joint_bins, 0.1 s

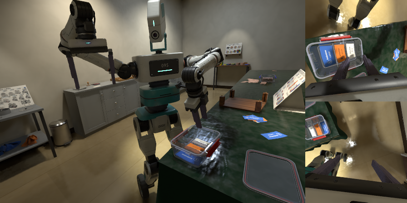R joints -3 119 27 100 -56 105 -157, 347 -413 378, 0 0 -100, 0 -100 0, 128. L joints 99 -6 -107 60 106 -102 -92, 464 28 148, -16 36 -92, -39 83 40, 53. Torso joints 327. Base. Camera 970 -407 464, -89 33 -30, 37 93 -8

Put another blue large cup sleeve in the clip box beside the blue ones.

129 127 128 128 128 129 128 255 132 146 126 145 126 135 138 135 127 128 128 128
